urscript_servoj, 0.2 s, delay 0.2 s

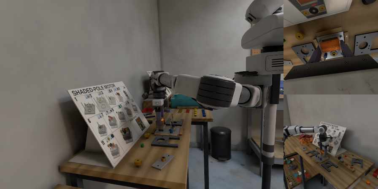R joints -65 100 78 121 76 95 123, 645 27 53, 1 0 -100, 0 -100 0, 57. Torso joints 550. Base. Camera 470 806 304, 32 -94 -13, -95 -31 -7
servoj([-1.1401, 1.7367, 1.3690, 2.1036, 1.3318, 1.6558, 2.1539])
rq_move(122)
set_torso([0.550])
set_base([0.000, 0.000, 0.0000])

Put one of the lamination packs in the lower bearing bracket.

servoj([-1.1363, 1.7519, 1.3474, 2.0912, 1.3072, 1.6725, 2.1558])
rq_move(87)
set_base([0.000, 0.000, 0.0001])
